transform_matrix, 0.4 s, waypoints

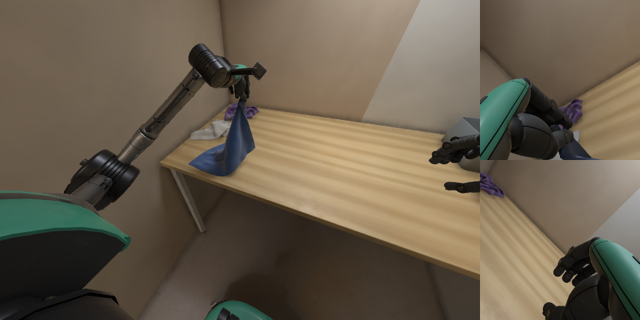R 493 -218 265, 40 16 -90, 84 35 43, 36, tips 15 21 124, 21 72 125, 4 72 125, -13 73 121, -27 75 109. L 623 268 310, 46 4 -89, -88 -11 -46, 0, tips 17 -37 125, 22 -53 126, 3 -48 125, -11 -43 119, -28 -49 109. Base. Head 26 35. Camera 132 38 507, 66 35 -66, 43 -90 -5
right matrix: -0.380 0.836 0.396 0.493 0.925 0.345 0.159 -0.218 -0.004 0.427 -0.904 0.265; gripper: 0.036; thumb: 0.015 0.021 0.124; index: 0.021 0.072 0.125; middle: 0.004 0.072 0.125; ring: -0.013 0.073 0.121; little: -0.027 0.075 0.109
left matrix: 0.113 -0.882 0.457 0.623 -0.994 -0.105 0.043 0.268 0.010 -0.459 -0.888 0.310; gripper: 0.000; thumb: 0.017 -0.037 0.125; index: 0.022 -0.053 0.126; middle: 0.003 -0.048 0.125; ring: -0.011 -0.043 0.119; little: -0.028 -0.049 0.109
base: 0.000 0.000 0.000
head: 0.450 0.619

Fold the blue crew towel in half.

right matrix: -0.380 0.836 0.397 0.493 0.925 0.345 0.159 -0.218 -0.004 0.427 -0.904 0.265; index: 0.021 0.073 0.125
left matrix: -0.060 -0.861 0.504 0.607 -0.998 0.047 -0.038 0.227 0.009 -0.506 -0.863 0.368; thumb: 0.022 -0.080 0.099; index: 0.017 -0.023 0.111; middle: 0.005 -0.037 0.118; ring: -0.011 -0.043 0.118
